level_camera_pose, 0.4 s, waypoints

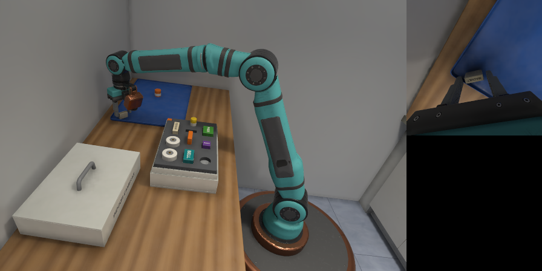R -293 587 1006, 0 100 0, 69 0 73, 54. Base. Camera 1442, 7 55 83, 99 -12 0
R427647501500600500569500573054 B500500500

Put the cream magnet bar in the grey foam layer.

R427647501500600500569500573035
